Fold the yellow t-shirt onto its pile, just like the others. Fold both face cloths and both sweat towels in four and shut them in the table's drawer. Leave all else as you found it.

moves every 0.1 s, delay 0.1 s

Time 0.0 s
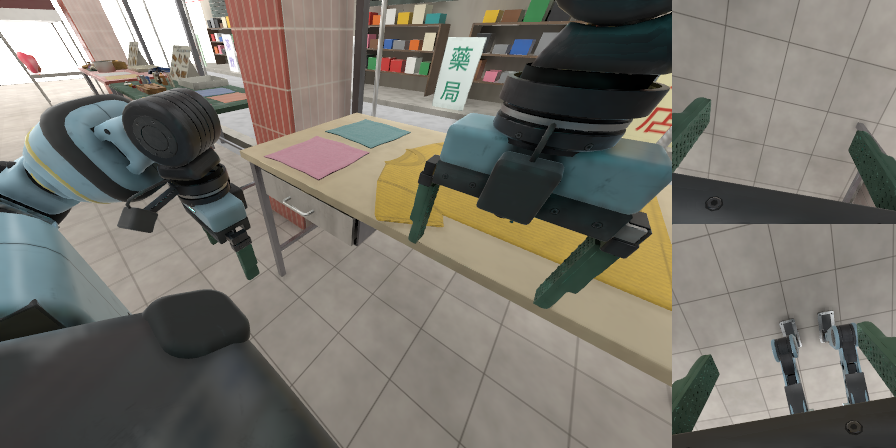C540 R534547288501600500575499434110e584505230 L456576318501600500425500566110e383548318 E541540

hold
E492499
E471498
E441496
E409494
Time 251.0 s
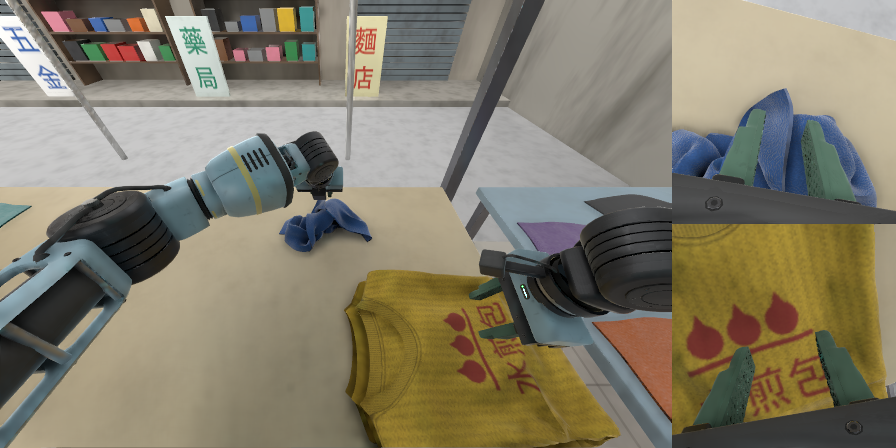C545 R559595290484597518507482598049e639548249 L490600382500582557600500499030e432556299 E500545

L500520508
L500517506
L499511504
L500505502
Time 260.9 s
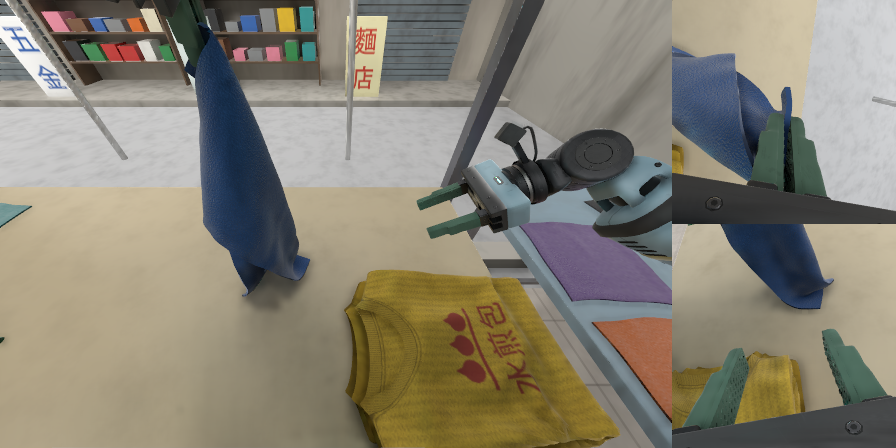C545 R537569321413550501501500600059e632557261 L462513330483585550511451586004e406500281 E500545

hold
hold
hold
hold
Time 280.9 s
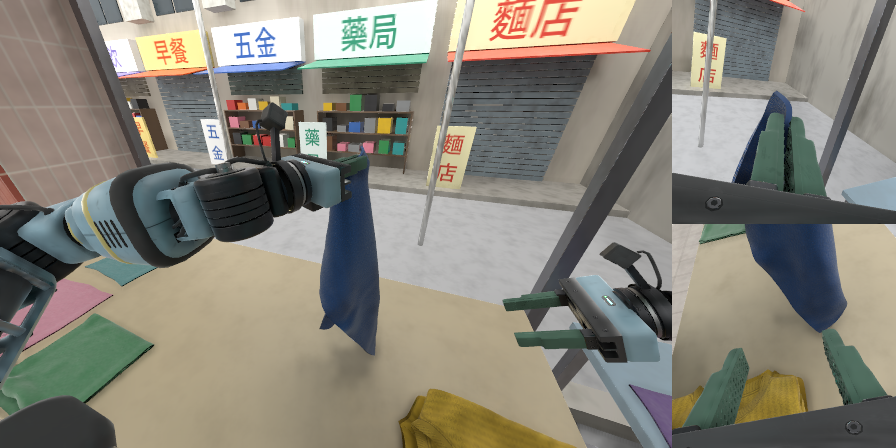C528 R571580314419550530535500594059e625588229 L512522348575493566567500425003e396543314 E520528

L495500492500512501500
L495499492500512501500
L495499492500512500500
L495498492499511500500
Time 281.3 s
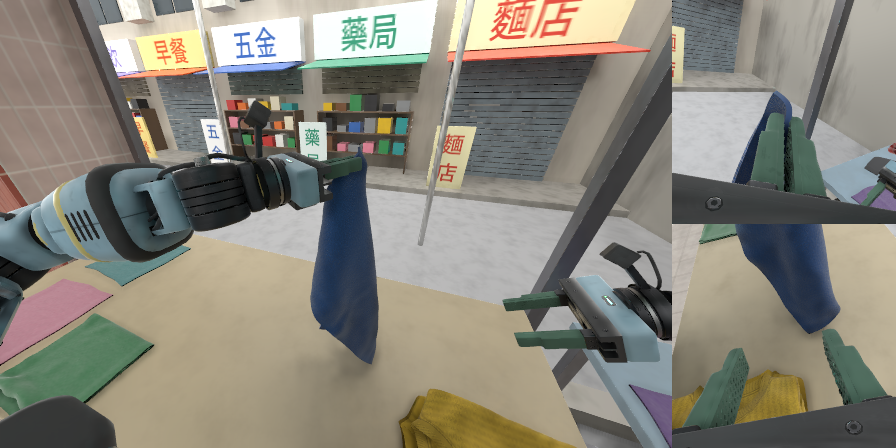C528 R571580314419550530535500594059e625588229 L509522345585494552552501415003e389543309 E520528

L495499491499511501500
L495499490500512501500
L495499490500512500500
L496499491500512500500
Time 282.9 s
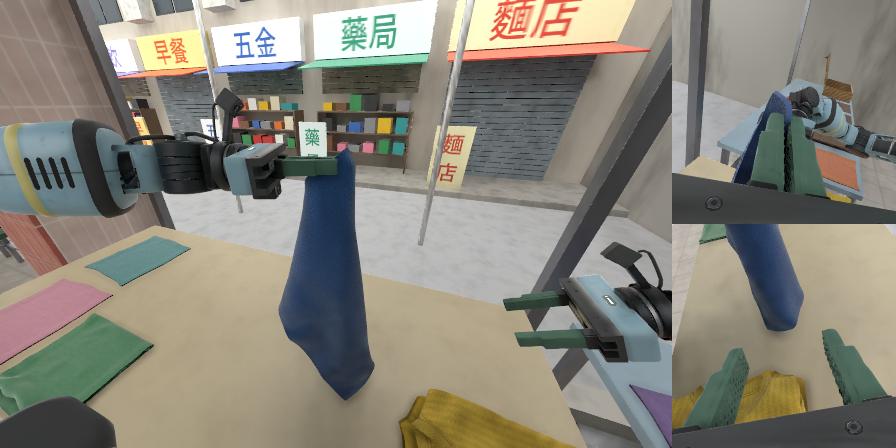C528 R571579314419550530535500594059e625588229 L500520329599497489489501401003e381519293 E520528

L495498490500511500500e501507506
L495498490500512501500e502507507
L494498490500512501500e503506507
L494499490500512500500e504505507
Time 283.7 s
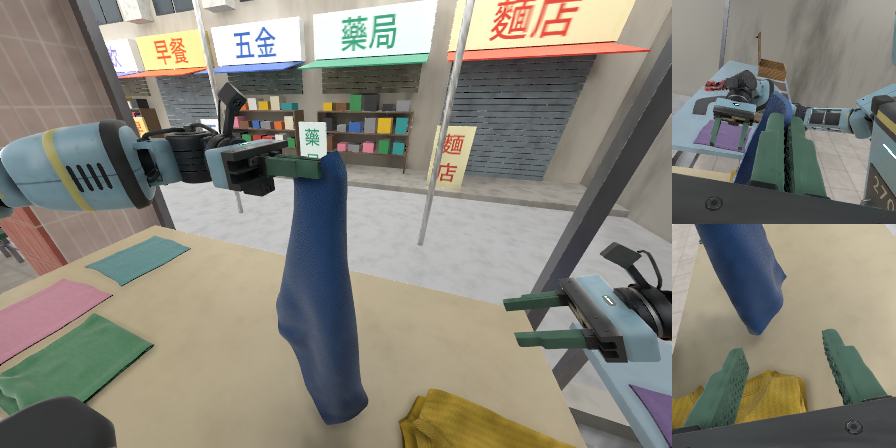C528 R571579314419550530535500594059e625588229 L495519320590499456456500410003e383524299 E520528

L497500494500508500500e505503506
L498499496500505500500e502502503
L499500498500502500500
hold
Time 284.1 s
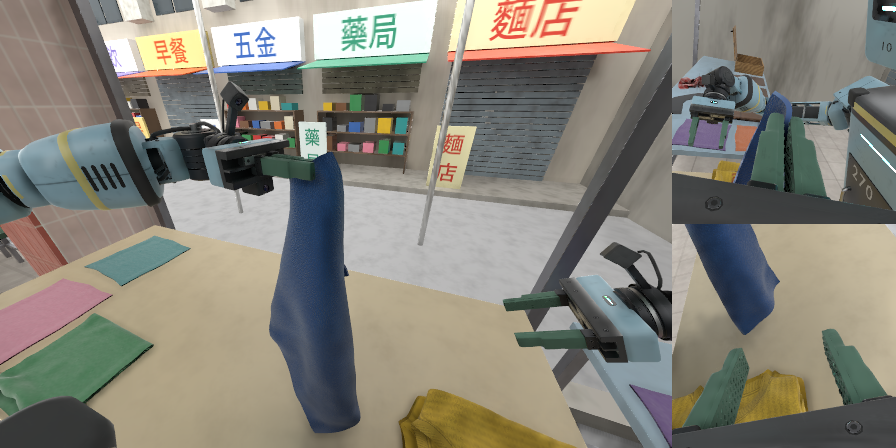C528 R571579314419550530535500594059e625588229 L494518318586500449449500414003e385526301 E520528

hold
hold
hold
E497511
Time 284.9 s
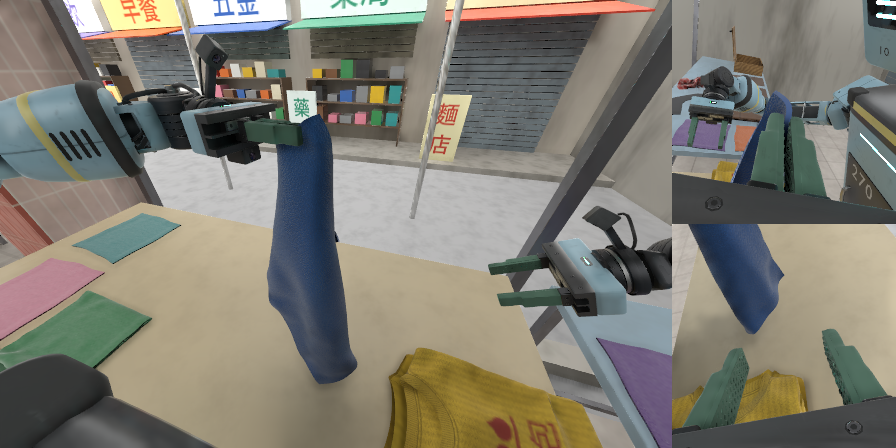C538 R565576319417550525529500596059e625584238 L488515319589500455455500411003e380522295 E516538

hold
hold
hold
hold
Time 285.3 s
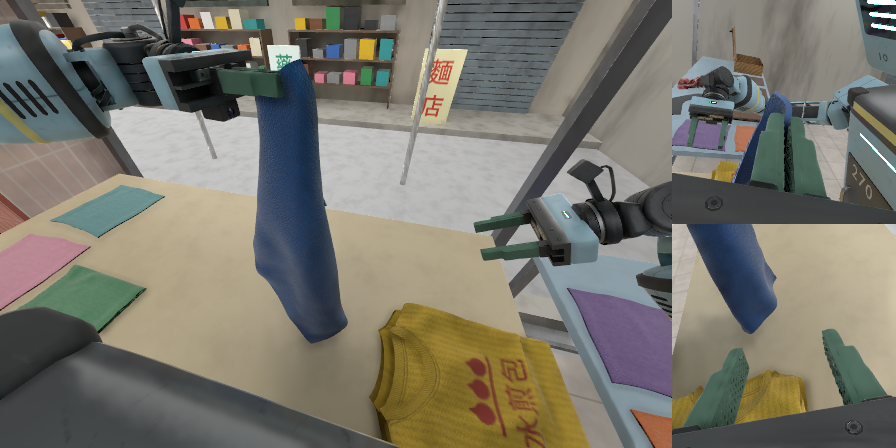C542 R563574321417550523526500596059e625582242 L486513319590500457457500410003e379520293 E515542

hold
hold
hold
hold
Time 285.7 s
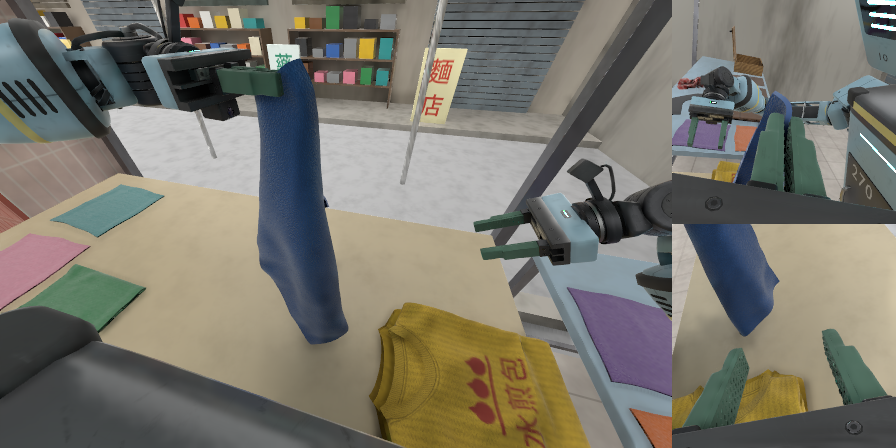C542 R563574321417550523526500596059e625582242 L486513319590500457457500410003e379520293 E515542

hold
hold
hold
hold
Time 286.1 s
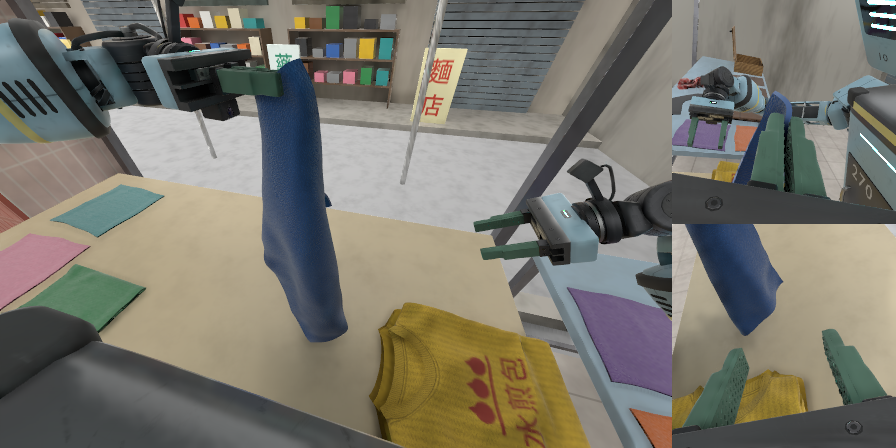C542 R563574321417550523526500596059e625582242 L486513319590500457457500410003e379520293 E515542

hold
hold
hold
hold
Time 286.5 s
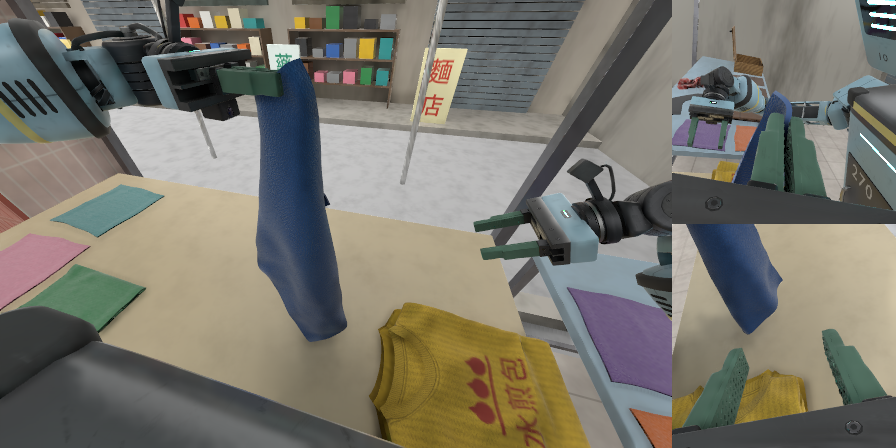C542 R563574321417550523526500596059e625582242 L486513319590500457457500410003e379520293 E515542

hold
hold
hold
hold
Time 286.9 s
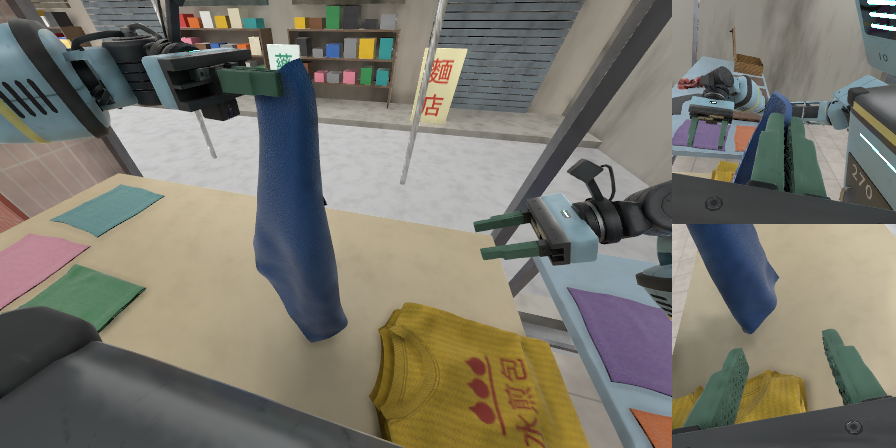C542 R563574321417550523526500596059e625582242 L486513319590500457457500410003e379520293 E515542

hold
hold
hold
hold
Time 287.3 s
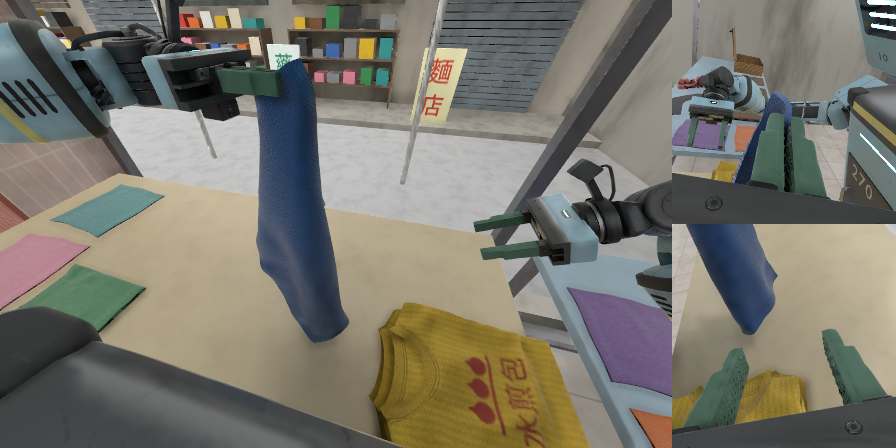C542 R563574321417550523526500596059e625582242 L486513319590500457457500410003e379520293 E515542

hold
hold
hold
hold
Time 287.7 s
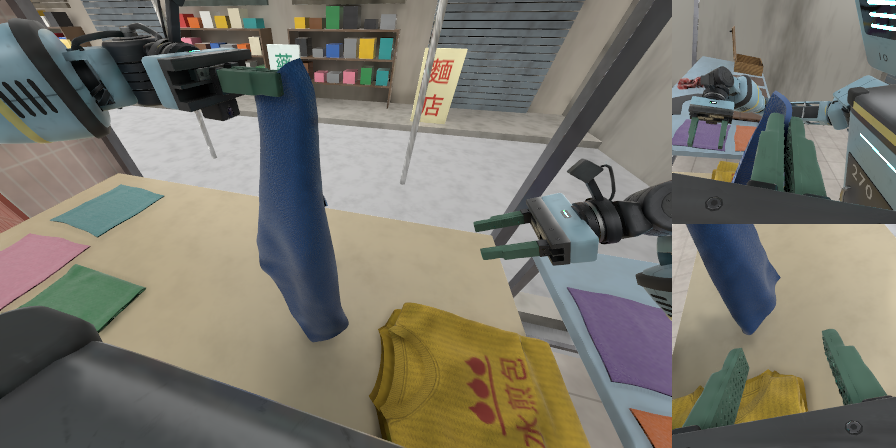C542 R563574321417550523526500596059e625582242 L486513319590500457457500410003e379520293 E515542

hold
hold
hold
hold
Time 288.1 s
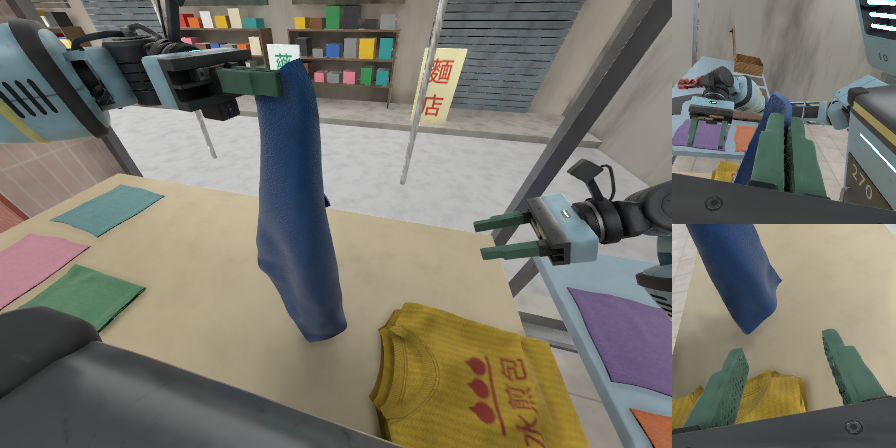C542 R563574321417550523526500596059e625582242 L486513319590500457457500410003e379520293 E515542

hold
hold
hold
hold
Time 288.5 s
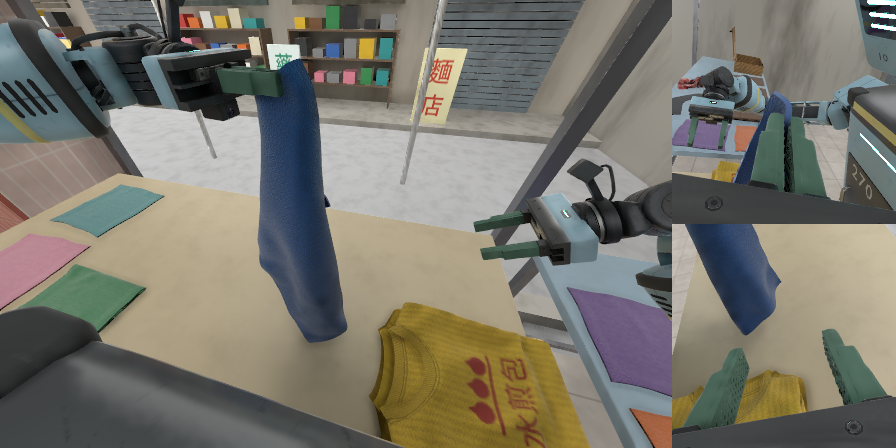C542 R563574321417550523526500596059e625582242 L486513319590500457457500410003e379520293 E515542

hold
hold
hold
hold
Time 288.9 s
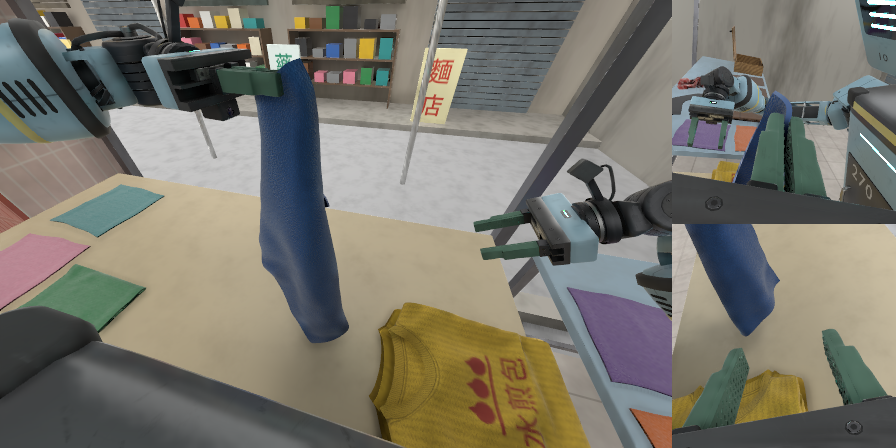C542 R563574321417550523526500596059e625582242 L486513319590500457457500410003e379520293 E515542

hold
hold
hold
hold
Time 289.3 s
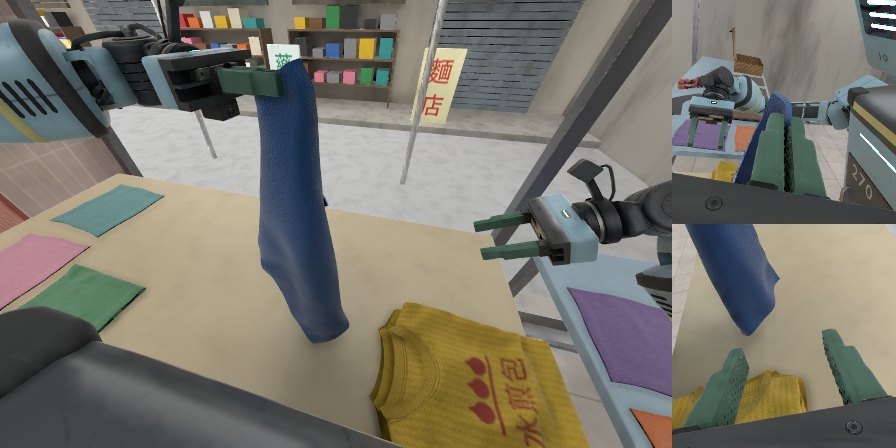C542 R563574321417550523526500596059e625582242 L486513319590500457457500410003e379520293 E515542

hold
hold
hold
hold
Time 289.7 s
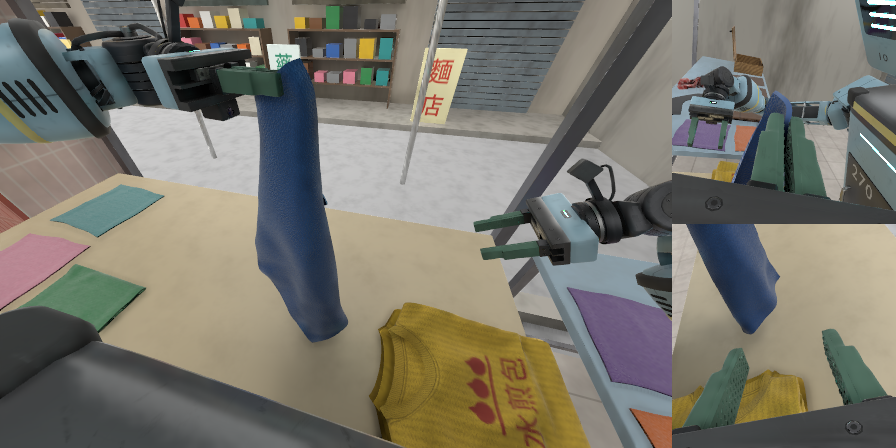C542 R563574321417550523526500596059e625582242 L486513319590500457457500410003e379520293 E515542

hold
hold
R494490500500500501477
R487478500
R479467500500500501500
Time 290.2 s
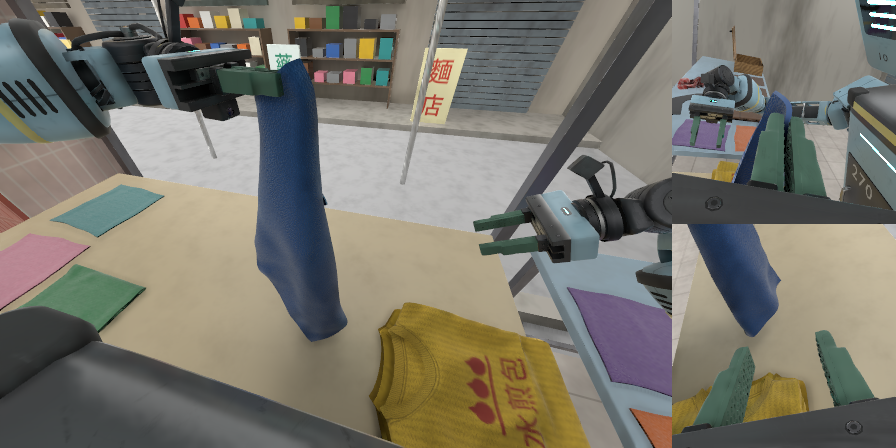C542 R561571321416549523526500596042e625582242 L486513319590500457457500410003e379520293 E515542

R474462500500500502500
R471462500501500502500
R471466501501500502500
R470471502501500502500
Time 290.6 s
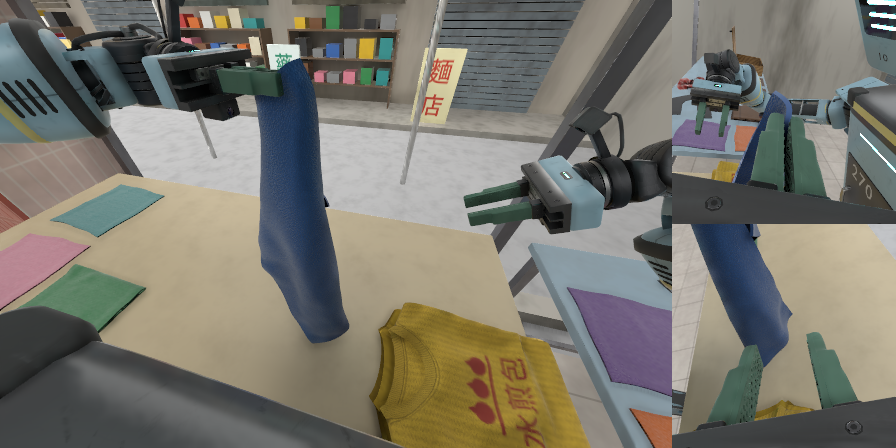C542 R550556321415548523526500596036e622577251 L486513319590500457457500410003e379520293 E515542

R470475503500501502500
R469479504500501502500
R469483504501500502500e488491517
R469488505501500503500
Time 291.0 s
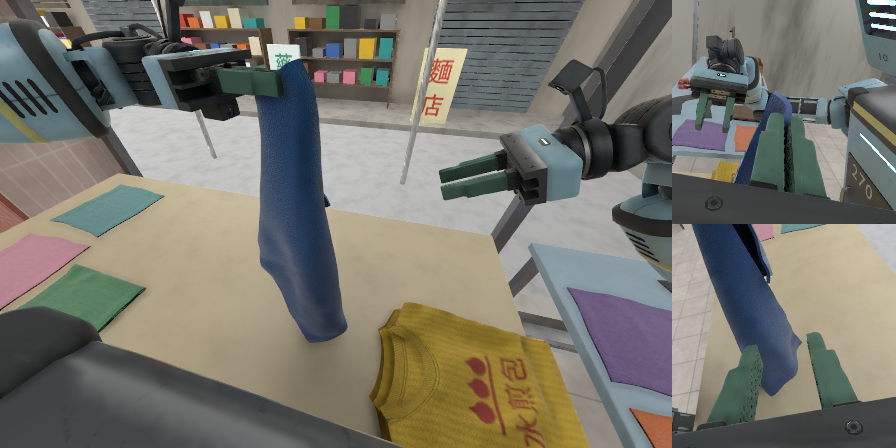C542 R537545323414545524527500596036e617572260 L486513319590500457457500410003e379520293 E515542

R470492507
R469496508500500502500
R468500508
R468507508
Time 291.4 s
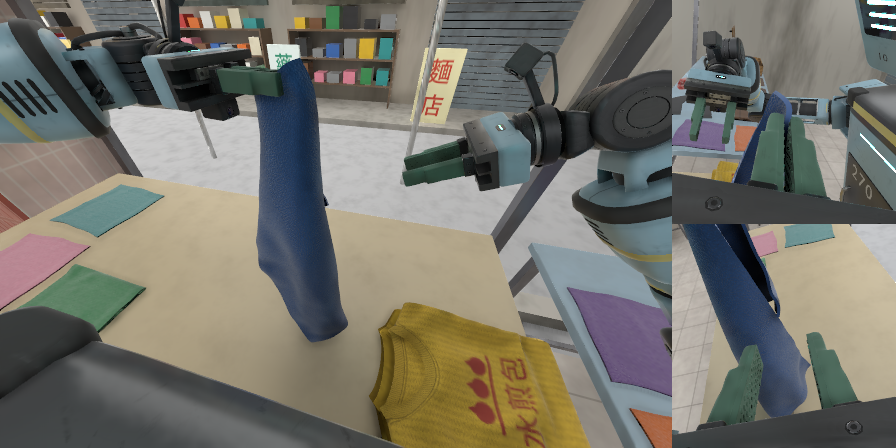C542 R521543326413542524527501596036e608570269 L486513319590500457457500410003e379520293 E515542

R468511509
R467516510
R467519510
R473519507
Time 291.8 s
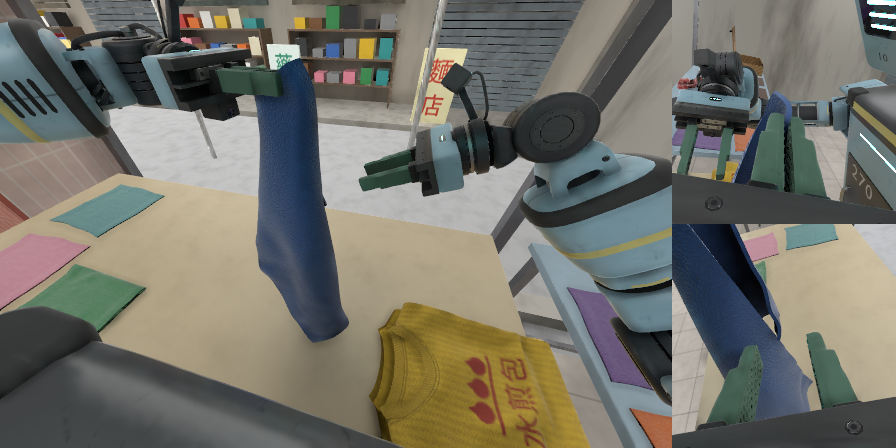C542 R507549330413542524527501596036e599573274 L486513319590500457457500410003e379520293 E515542

R480516505
R490509503
hold
hold
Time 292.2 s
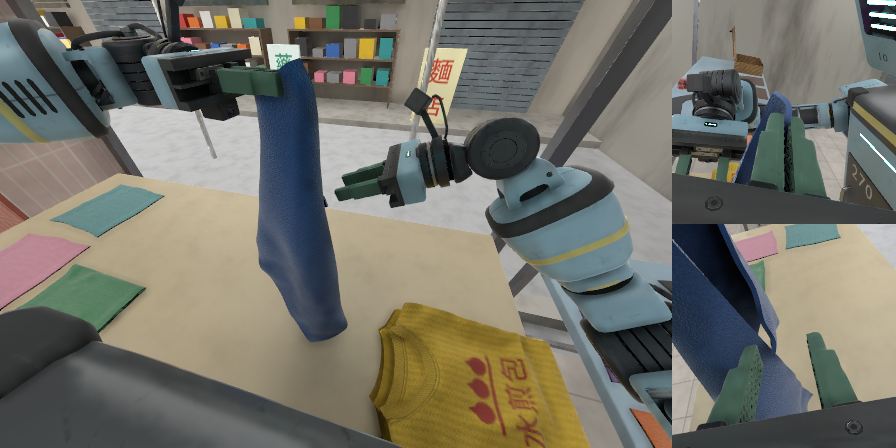C542 R501553332413542524527501596036e596575275 L486513319590500457457500410003e379520293 E515542

hold
hold
hold
hold
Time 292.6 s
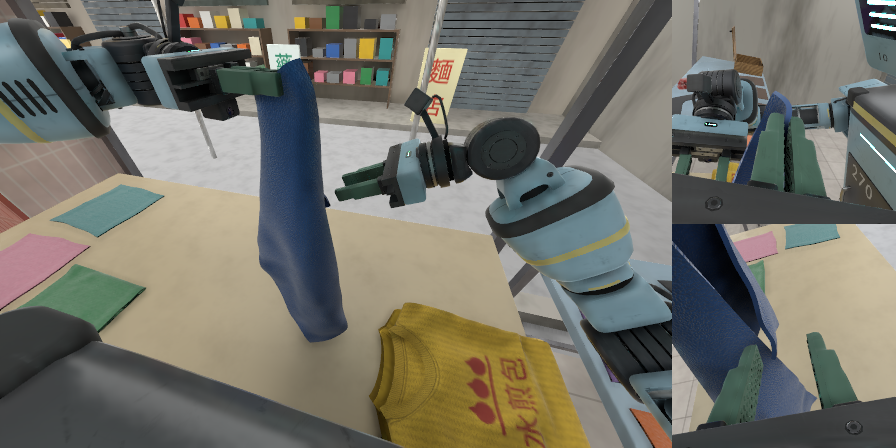C542 R501553332413542524527501596036e596575275 L486513319590500457457500410003e379520293 E515542

hold
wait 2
R498502499
R495504499501500500500
R491507499
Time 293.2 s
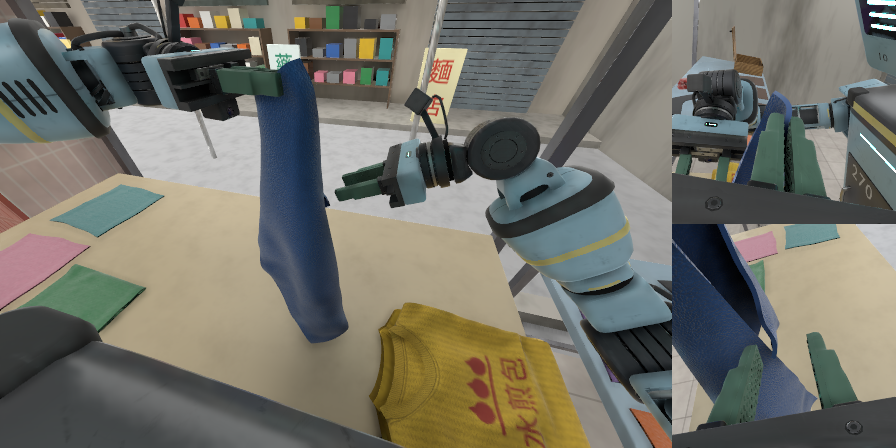C542 R501553331413542524527501596036e596575275 L486513319590500457457500410003e379520293 E515542

R489509500
R488509501
R488508503
R487507504
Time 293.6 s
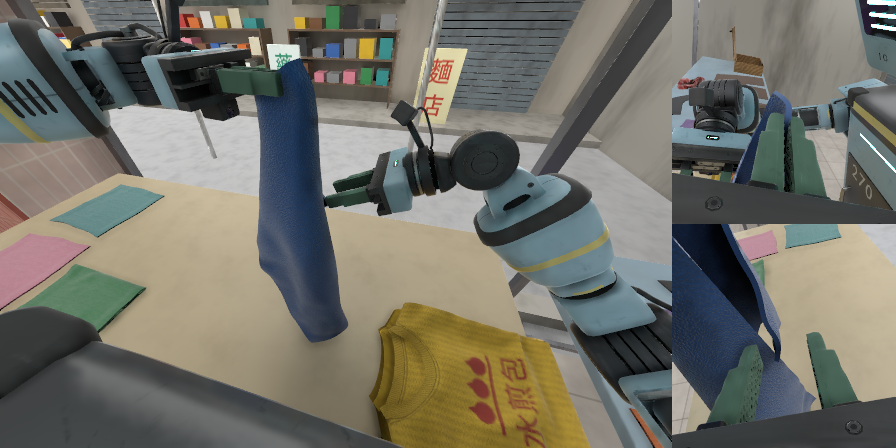C542 R497557331413542524527500596036e593577275 L486513319590500457457500410003e379520293 E515542

R487506504
R489505503
R492503502
hold
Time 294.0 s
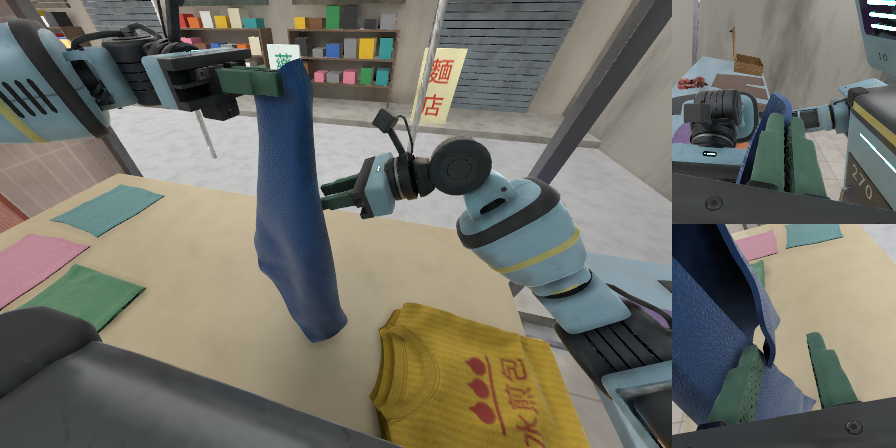C542 R491560333412542524527500596036e589578277 L486513319590500457457500410003e379520293 E515542

R499500501
hold
hold
R500500499
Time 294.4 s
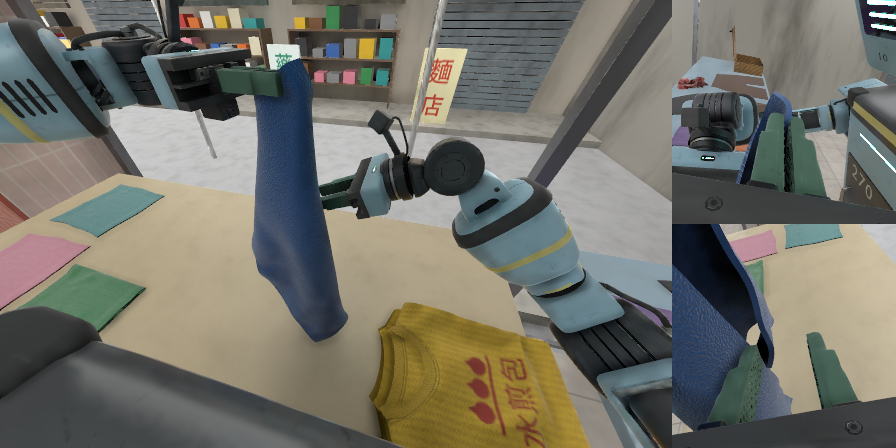C542 R490560334413542525527500596036e588578277 L486513319590500457457500410003e379520293 E515542

hold
hold
hold
hold
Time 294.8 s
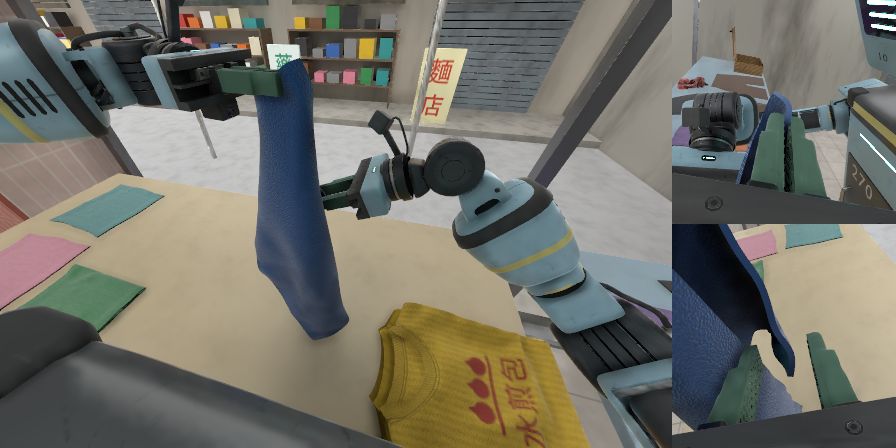C542 R490560333413542525527500596036e589578277 L486513319590500457457500410003e379520293 E515542

hold
hold
hold
hold
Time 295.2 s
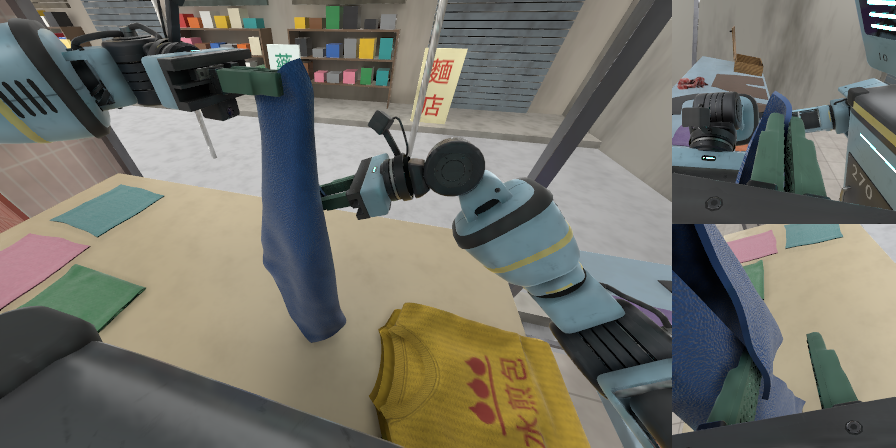C542 R490560333413542525527500596036e589578277 L486513319590500457457500410003e379520293 E515542

hold
hold
hold
hold
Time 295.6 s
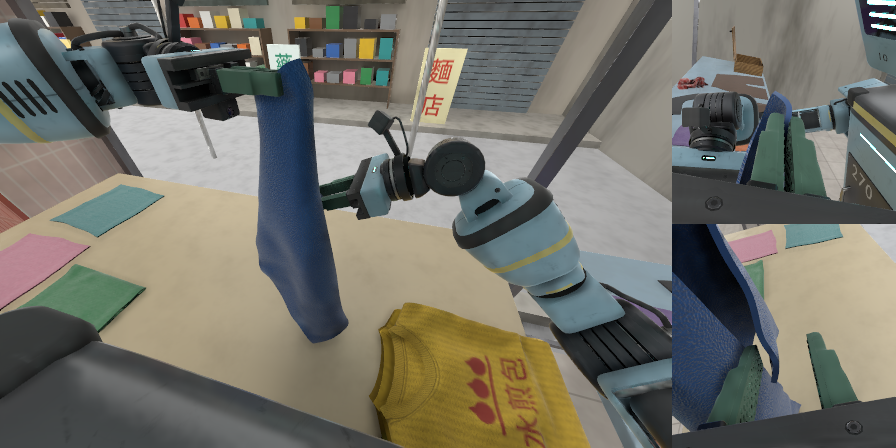C542 R490560333413542525527500596036e589578277 L486513319590500457457500410003e379520293 E515542

hold
hold
hold
hold
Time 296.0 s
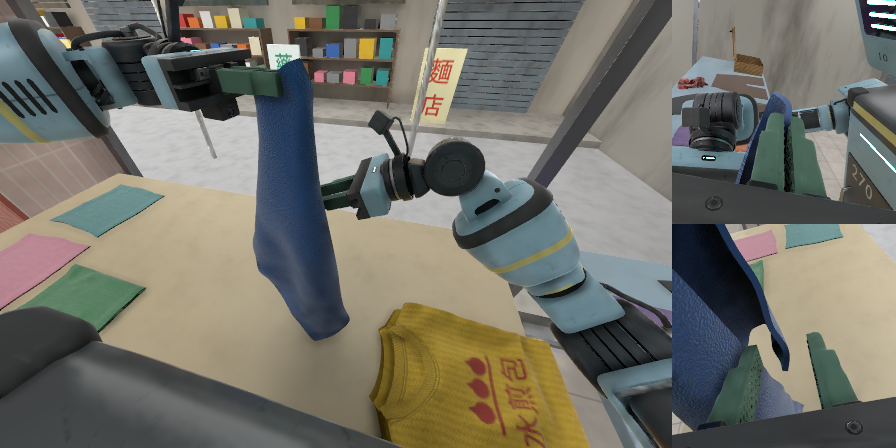C542 R490560333413542525527500596036e589578277 L486513319590500457457500410003e379520293 E515542

hold
hold
hold
hold
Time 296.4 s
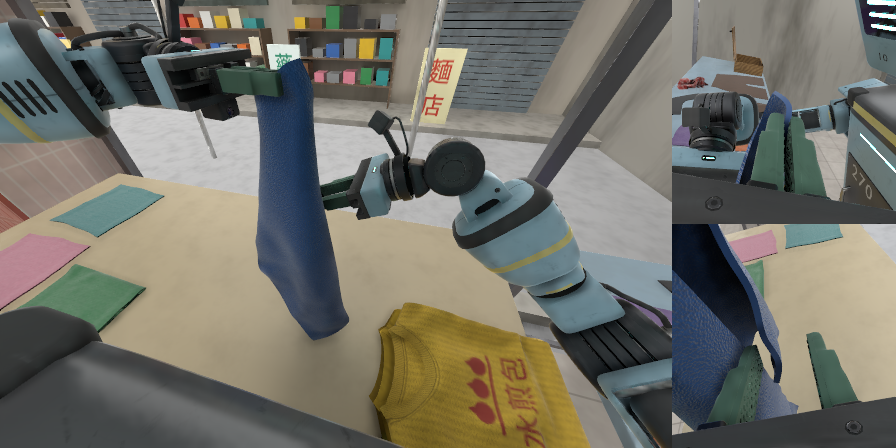C542 R490560333413542525527500596036e589578277 L486513319590500457457500410003e379520293 E515542

hold
hold
hold
hold
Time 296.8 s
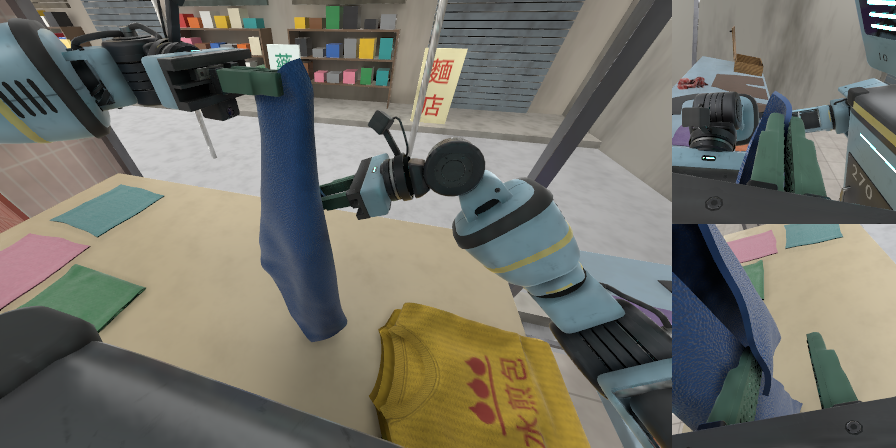C542 R490560333413542525527500596036e589578277 L486513319590500457457500410003e379520293 E515542

hold
hold
hold
hold
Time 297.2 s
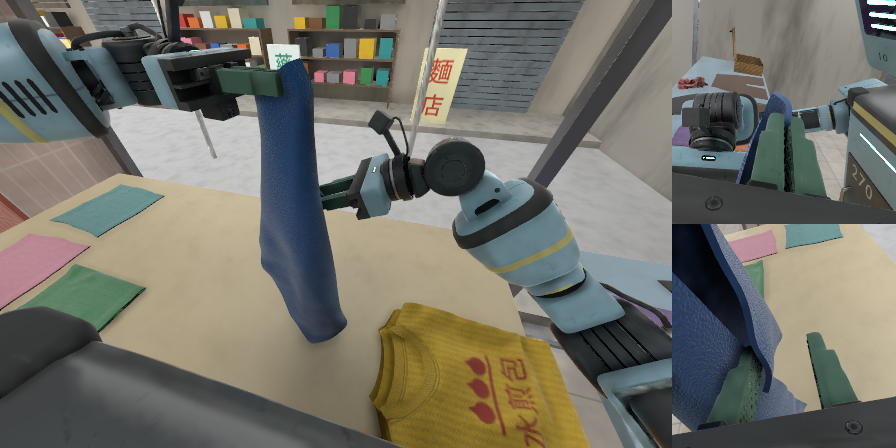C542 R490560333413542525527500596036e589578277 L486513319590500457457500410003e379520293 E515542

hold
hold
hold
hold
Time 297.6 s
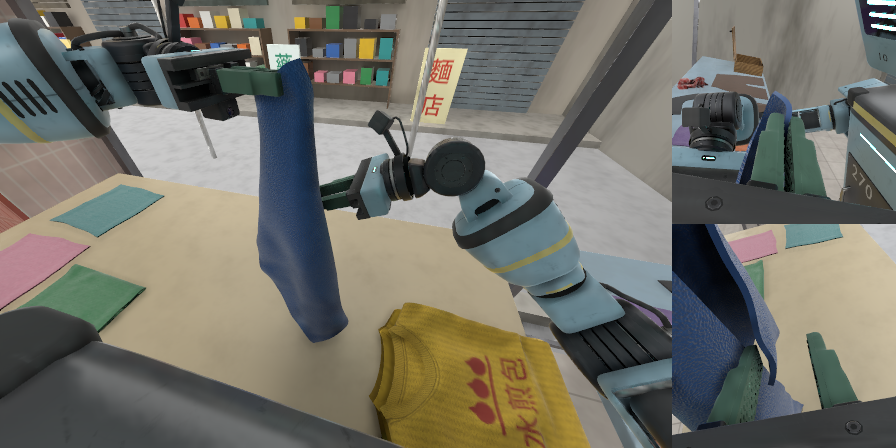C542 R490560333413542525527500596036e589578277 L486513319590500457457500410003e379520293 E515542

hold
R500500500500500499464
hold
R500500500500500500500
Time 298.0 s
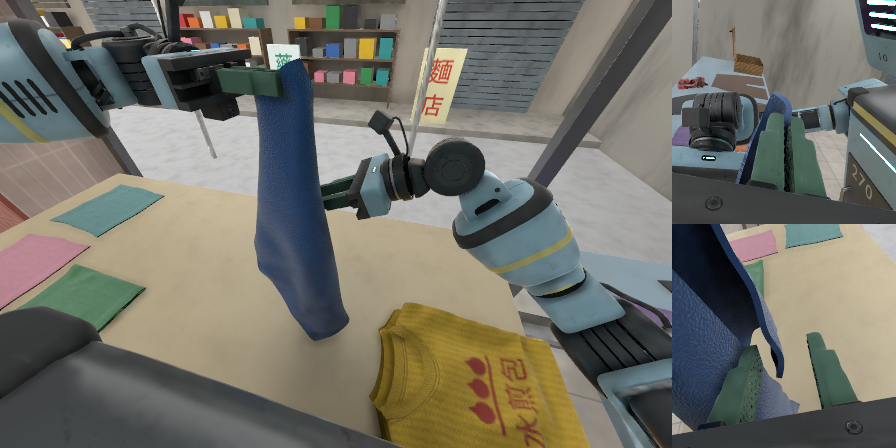C542 R490560333413542525527500596031e589577277 L486513319590500457457500410003e379520293 E515542

hold
hold
hold
hold
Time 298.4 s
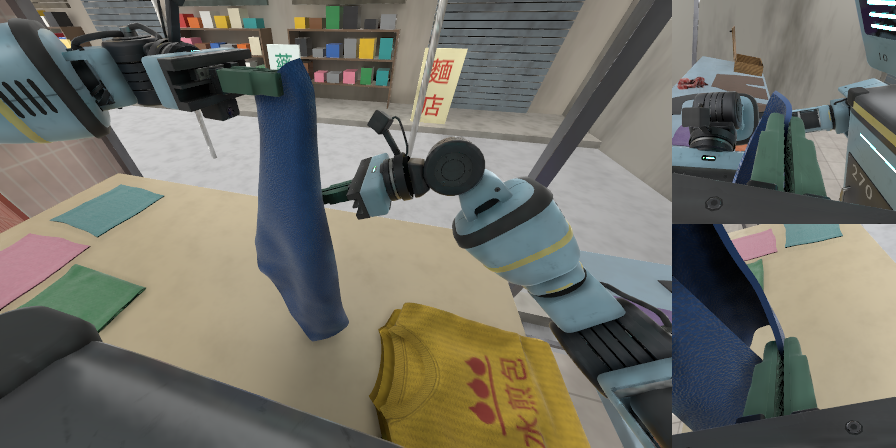C542 R490560333413542525527500596003e589577277 L486513319590500457457500410003e379520293 E515542

hold
hold
hold
hold
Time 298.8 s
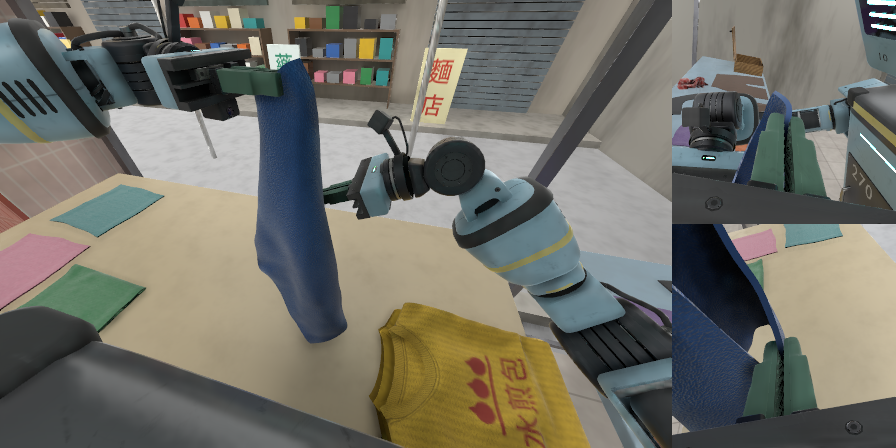C542 R490560333413542525527500596003e589578277 L486513319590500457457500410003e379520293 E515542

hold
hold
hold
hold
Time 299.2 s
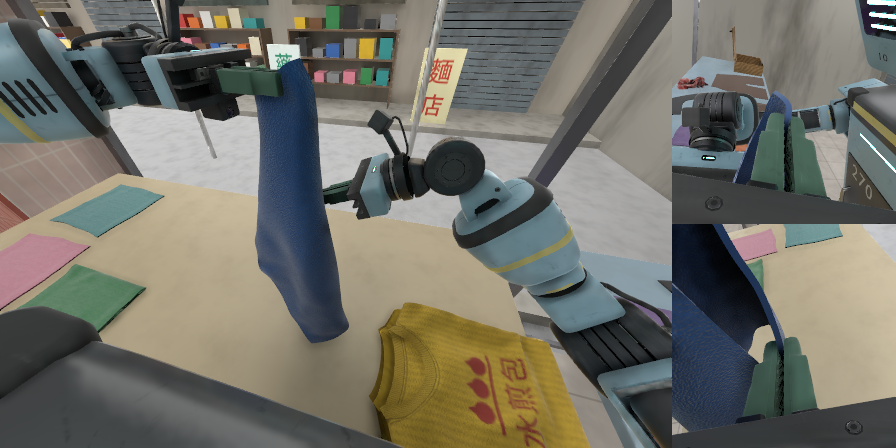C542 R490560333413542525527500596003e589578277 L486513319590500457457500410003e379520293 E515542

hold
hold
hold
hold
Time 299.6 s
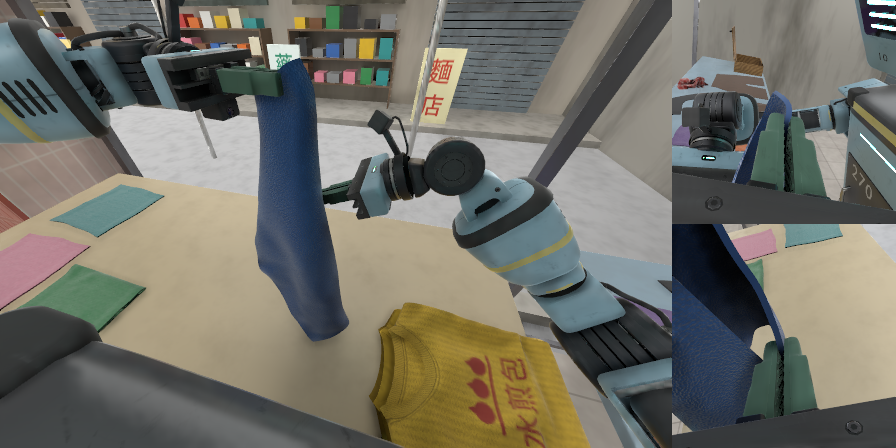C542 R490560333413542525527500596003e589578277 L486513319590500457457500410003e379520293 E515542

hold
hold
hold
hold
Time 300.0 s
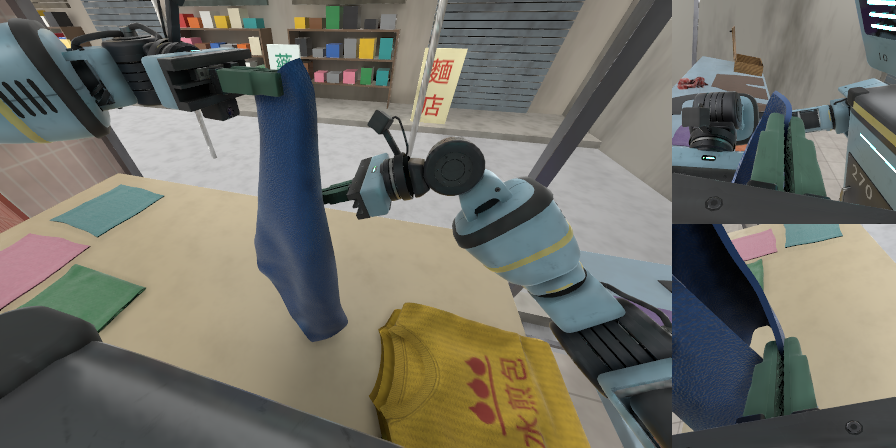C542 R490560333413542525527500596003e589577277 L486513319590500457457500410003e379520293 E515542

hold
hold
hold
hold
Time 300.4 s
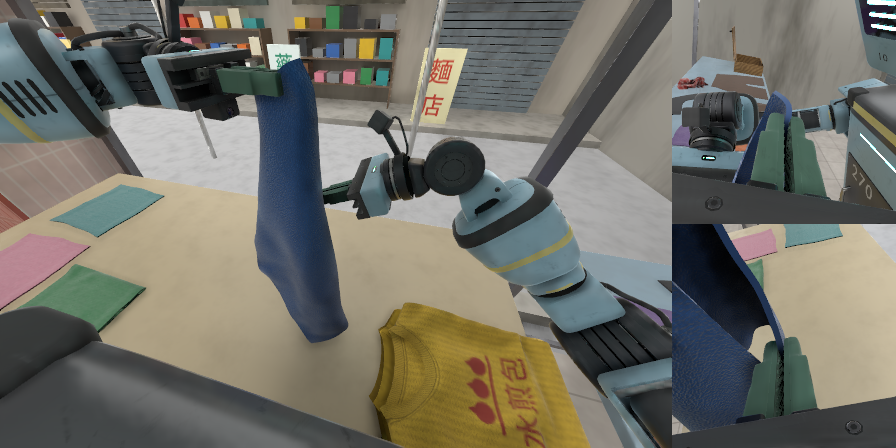C542 R490560333413542525527500596003e589577277 L486513319590500457457500410003e379520293 E515542

hold
hold
hold
hold
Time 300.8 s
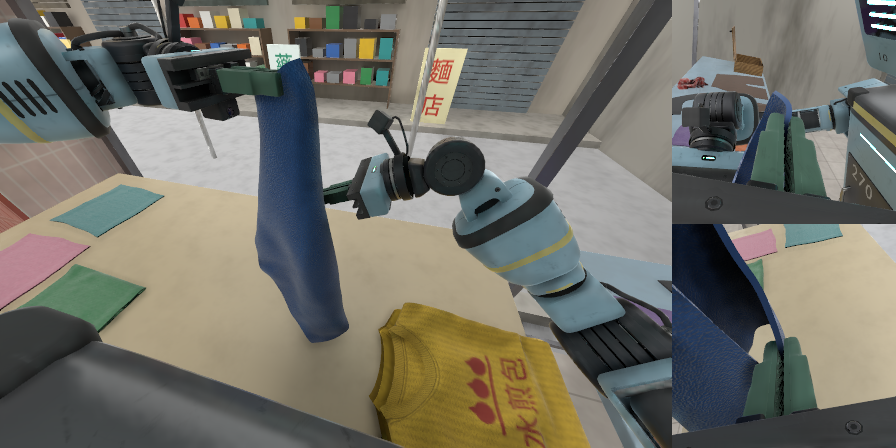C542 R490560333413542525527500596003e589578277 L486513319590500457457500410003e379520293 E515542

L499500500501501502500
R500499501 L498500501503502505500
R501499502500501499500 L496500501505504509500e506495504
R501499502500501498500 L495500501507506511500
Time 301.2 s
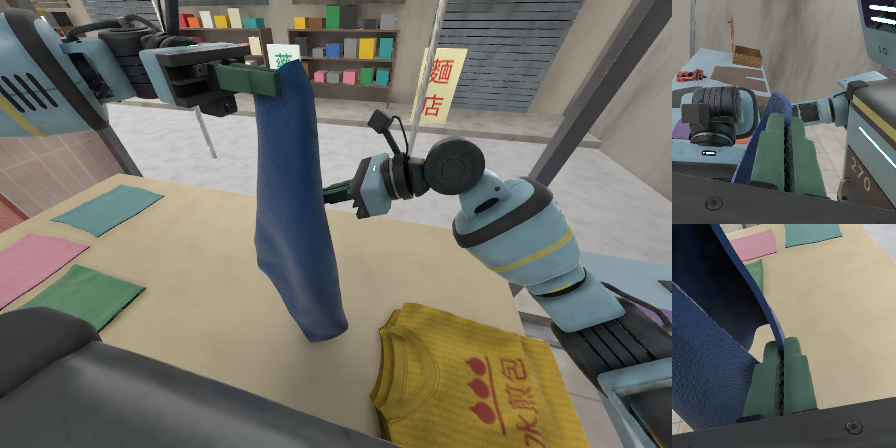C542 R490560334413542525527500596003e589577277 L485513319589506455455500411003e379519293 E515542

R501499501500501498500 L494501501507506511500
R501499501500501498500 L494501501507506511500
R502498501 L494500501507506512500
R502498501501502499500 L495501501507506512500e512490505
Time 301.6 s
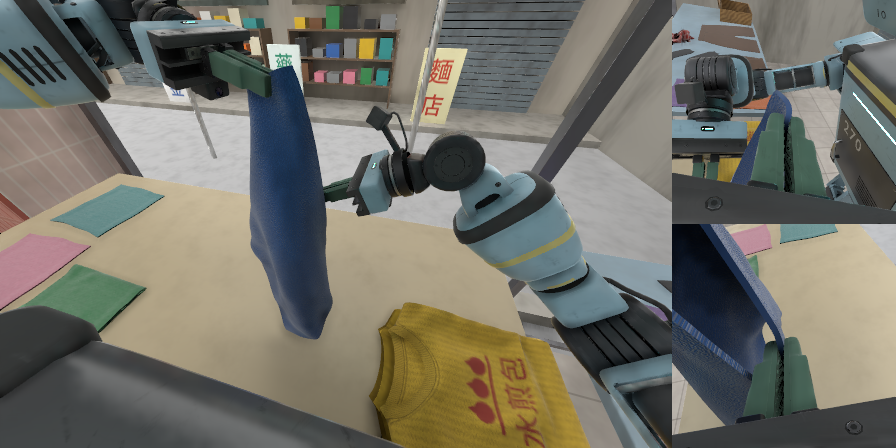C542 R491559334415545526529499596003e589575278 L482514320581528448446501416003e385513295 E515542

R502498501501502498500e504494501 L495502502508506511500e512492506
R502498501500501498500e504493502 L495502502508506511500
R502497501500501498500 L496501501508507510500
R502498500500502498500 L496503502507508509500
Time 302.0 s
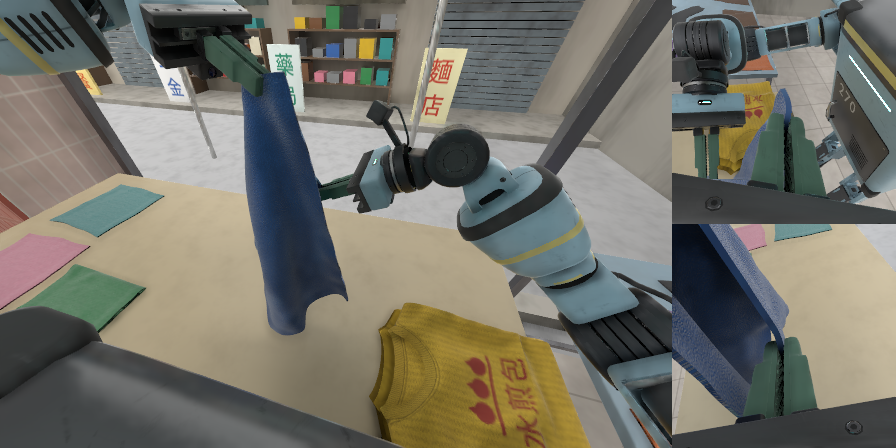C542 R492558334416547528530498595003e590573278 L480514321571545446439501420003e389510296 E515542

R503497499500502497500 L496502502508509508500
R504498499500502497500 L496503502509510507500
R504498500501502497500 L496502502509510507500
R503497499501502497500 L496502502508510507500
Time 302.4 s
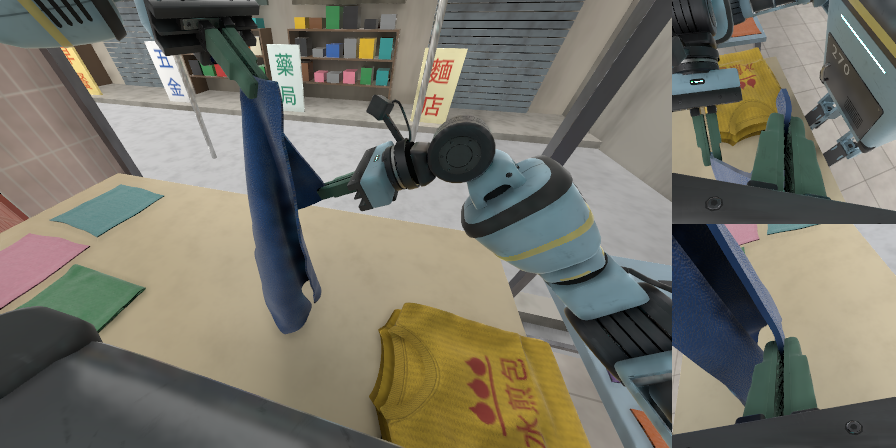C542 R493557334419550531533496594003e591571279 L478515322557560444429503430003e396506299 E515542

R504496499500501497500 L496502502508510507500
R504497499500501497500 L496503502508510507500
R504497499500502497500 L496502502509510507500e516488501
R504497498500502497500 L496502502509510507500
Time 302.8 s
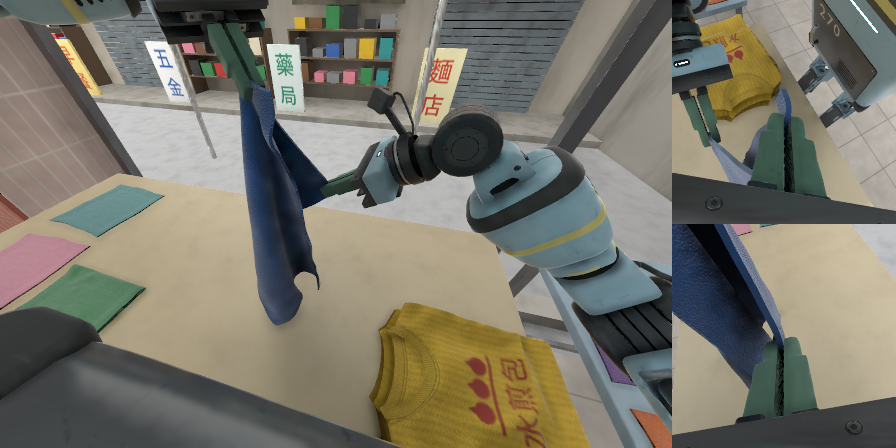C542 R495556334422554532535494594003e592568279 L476516323542572445419502442003e402502300 E515542

R505496498501502497500 L496502502509510507500
R504497499501502497500 L496502502509510506500
R504496499500502497500 L496501502510510504500
R503496498500501497500 L496502502511509503500
